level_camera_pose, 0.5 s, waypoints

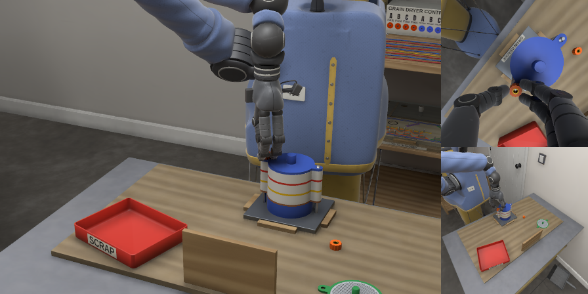R 101 704 1560, 0 100 0, 22 0 -97, 18, tips 0 -21 176, 15 19 178, -15 20 178. Base. Camera 874, 0 41 91, 100 1 0
R525676640500600500522500403018t500500500i500500500m500500500 B500500500

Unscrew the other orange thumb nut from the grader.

R525676640499600499585500447000t500512496i500491497m500492498
